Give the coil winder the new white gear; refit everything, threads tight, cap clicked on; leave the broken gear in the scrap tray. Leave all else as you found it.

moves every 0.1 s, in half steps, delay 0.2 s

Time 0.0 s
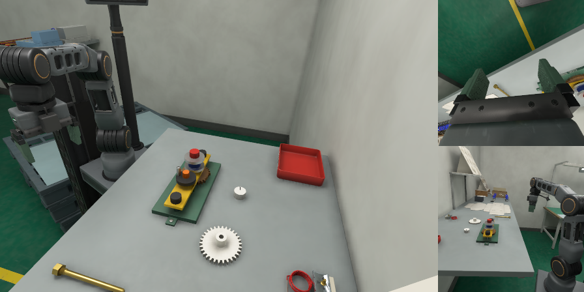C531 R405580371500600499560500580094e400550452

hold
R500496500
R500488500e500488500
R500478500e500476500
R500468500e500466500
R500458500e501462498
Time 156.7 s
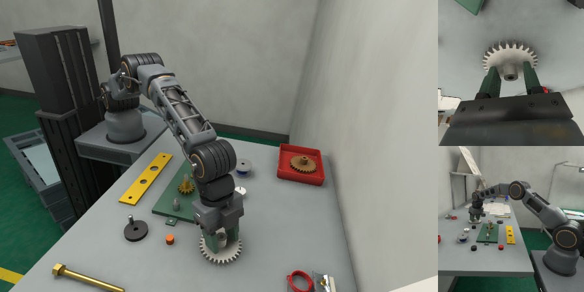C531 R508611332515597479581500559044e453542409

R500500500500500500460
R500500500500500500467
hold
hold
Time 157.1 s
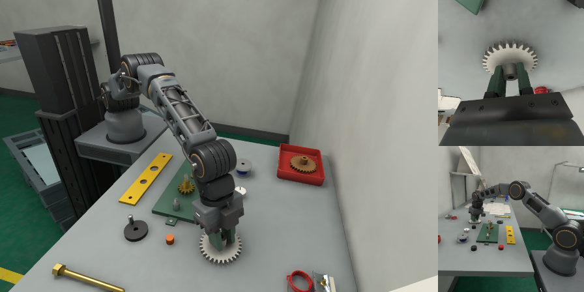C531 R508610332515597479581500559023e453542409

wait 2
R497478510500498500500
R493456524500496500500
R484446551500494500500
R474448575500490500500
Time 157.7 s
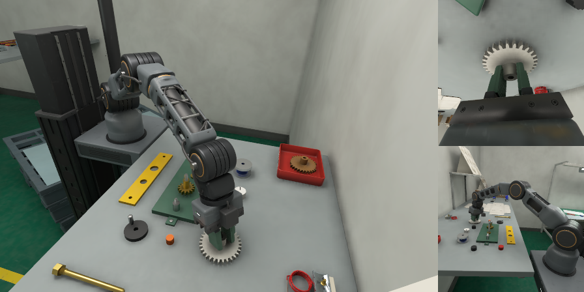C531 R508607334516597479580500560023e452538411

R469450588502488501500
R469452593502488501500
R470454591502488501500
R470454591502486501500
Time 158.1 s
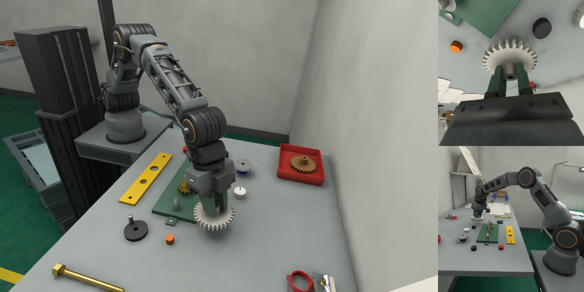C531 R502596350517596480576500565023e444520425

R469454593502486501500
R469458593502488501500
R468466595500488500500
R469478593500488500500
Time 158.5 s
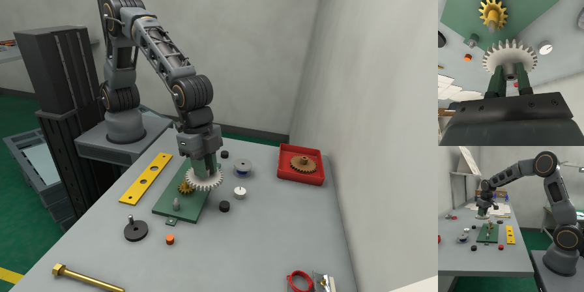C531 R495587370519597482569500572023e433508441

R477500570502490501500
R488518540502494501500
R496518514
hold
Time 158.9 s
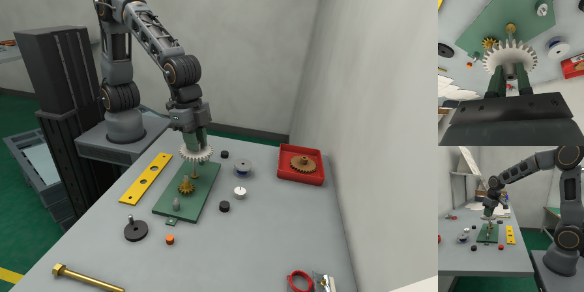C531 R490584388520596483563500577023e425504451

R499500502
hold
R500500500
R500508500
R500516500
